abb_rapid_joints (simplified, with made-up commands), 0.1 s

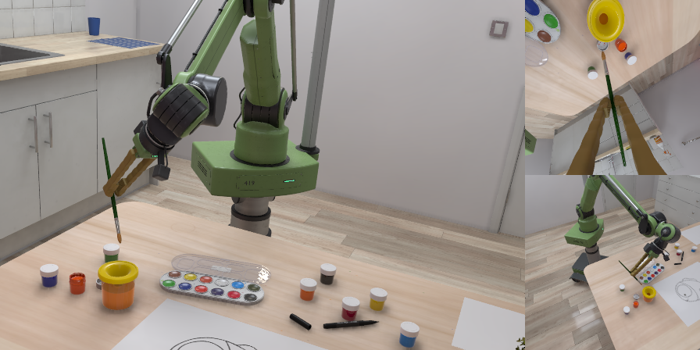R joints 33 42 114 -37 102 -57, 633 -569 210, -51 -38 -77, 40 -90 18, 6. Torso joints 148. Camera 1764 -736 671, -86 38 -34, 37 93 9
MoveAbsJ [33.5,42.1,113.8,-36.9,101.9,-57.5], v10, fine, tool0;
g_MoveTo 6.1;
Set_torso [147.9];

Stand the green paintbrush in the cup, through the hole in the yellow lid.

MoveAbsJ [31.6,46.5,112.3,-42.9,103.3,-64.2], v300, fine, tool0;
